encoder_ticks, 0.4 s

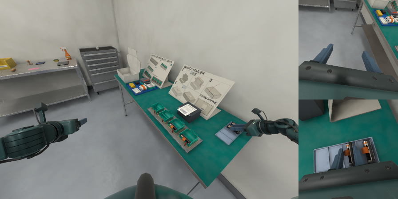R joints 20 69 -28 63 -65 51 -66, 501 -545 35, 58 34 -74, 50 -87 0, 26. L joints 81 86 -98 142 -160 66 85, 433 335 192, 80 16 -58, 19 -98 -1, 83. Torso joints 402. Base. Camera 117 -3 545, 81 -2 -59, -3 -100 0
2279,2831,1724,2760,1303,2624,1303,26,2973,3031,930,3661,233,2803,3013,83,402,0,0,2048

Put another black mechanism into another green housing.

2282,2902,1724,2871,1296,2617,1410,15,2973,3030,930,3661,233,2803,3013,83,402,0,0,2048
